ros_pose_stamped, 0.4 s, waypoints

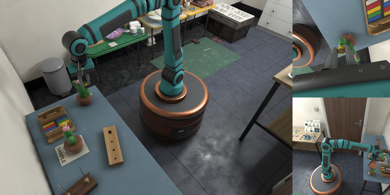R 702 -167 176, 0 -6 -100, 88 -46 3, 21. Base. Camera 1120 507 836, -56 -40 -72, -58 81 0
pose: {position: {x: 0.7020, y: -0.1671, z: 0.1760}, orientation: {x: 0.856, y: 0.517, z: -0.013, w: 0.025}}
gripper: {position: 0.0215}
base: {forward: 0.0000, left: 0.0000, turn_left: 0.000}

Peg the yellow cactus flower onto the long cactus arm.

pose: {position: {x: 0.7026, y: -0.1679, z: 0.1559}, orientation: {x: 0.860, y: 0.509, z: -0.022, w: 0.030}}
gripper: {position: 0.0000}
base: {forward: -0.0001, left: 0.0000, turn_left: 0.000}
